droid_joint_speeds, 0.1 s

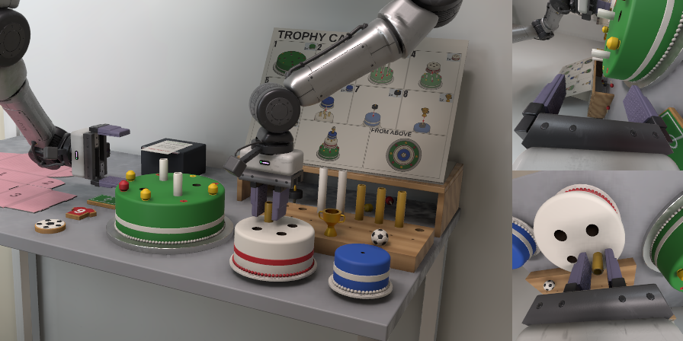R joints -42 27 -66 95 -34 -58 127, -175 -116 97, 1 0 -100, 67 74 1, 26. L joints 1 17 -42 53 101 -98 -46, 149 96 110, -64 -77 0, 0 0 -100, 94. Torso joints 649. Base. Camera -1219 235 465, 92 -29 -26, -29 -96 4

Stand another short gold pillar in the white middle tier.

[0.00, 0.00, 0.00, 0.00, 0.00, 0.00, 0.00, 0.73, 0.00, 0.00, 0.00, 0.00, 0.00, 0.00, 0.00, 0.00, 0.000, 0.000, 0.000, 0.00]
